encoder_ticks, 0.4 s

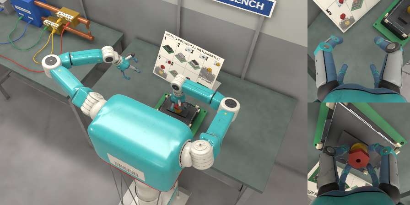R joints 77 20 -72 95 77 -91 10, 389 -1 110, 1 -1 -100, 21 98 0, 61, tips 0 -37 123, 37 0 123, 0 37 123, -37 0 123. L joints 40 94 -40 128 -91 51 -46, 425 323 217, 44 -35 -83, -15 -94 31, 94, tips 0 53 124, 54 0 123, 0 -54 123, -54 0 123. Torso joints 512. Base. Camera -478 -401 1522, 48 31 -82, 50 -87 -4
2919,2279,1228,3129,2926,1012,2159,61,0,-37,123,37,0,123,0,37,123,-37,0,123,2506,3116,1598,3501,1011,2629,1525,94,0,53,124,54,0,123,0,-54,123,-54,0,123,512,0,0,2048

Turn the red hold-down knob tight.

2957,2287,1187,3129,2958,1049,1594,61,0,-36,123,37,0,123,0,38,123,-37,0,123,2507,3116,1598,3501,1012,2629,1525,94,0,53,124,54,0,123,0,-54,123,-54,0,123,511,0,0,2048
